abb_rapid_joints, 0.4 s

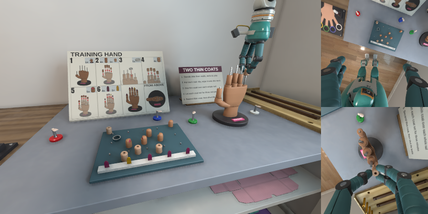R joints 82 89 -68 66 -80 87 -150, 497 -573 205, 5 -1 -100, 84 -55 5, 6, tips 0 -13 145, 12 11 146, -12 10 146. L joints 129 28 -69 69 -67 106 -15, 435 -66 406, 0 0 -100, 0 -100 0, 126, tips 0 75 145, 12 -74 147, -12 -74 147. Torso joints 459. Base. Head -28 22. Camera 189 -44 263, 82 -44 -38, -47 -88 0
T_ROB_R: MoveAbsJ [82.3,89.4,-68.4,66.3,-80.3,86.9,-150.0], vmax, fine, tool0;
T_ROB_R: g_MoveTo 6.1;
T_ROB_R: Set_thumb [0.0,-12.5,144.9];
T_ROB_R: Set_index [11.5,11.5,146.5];
T_ROB_R: Set_middle [-11.5,10.0,146.2];
T_ROB_L: MoveAbsJ [129.5,27.7,-68.8,69.3,-67.2,105.6,-15.0], vmax, fine, tool0;
T_ROB_L: g_MoveTo 126.1;
T_ROB_L: Set_thumb [0.0,75.1,145.4];
T_ROB_L: Set_index [11.5,-74.0,146.6];
T_ROB_L: Set_middle [-11.5,-74.1,146.5];
Set_torso [459.4];
Set_base [0.0,0.0,0.0];
Set_head [-28.0,22.0];

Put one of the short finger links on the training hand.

T_ROB_R: MoveAbsJ [78.8,88.7,-68.8,67.1,-80.0,82.7,-149.6], vmax, fine, tool0;
T_ROB_R: g_MoveTo 0.0;
T_ROB_R: Set_thumb [0.0,-3.6,141.1];
T_ROB_R: Set_index [11.5,2.7,142.8];
T_ROB_R: Set_middle [-11.5,4.2,144.1];
Set_base [0.1,0.1,0.0];
Set_head [-28.1,22.0];
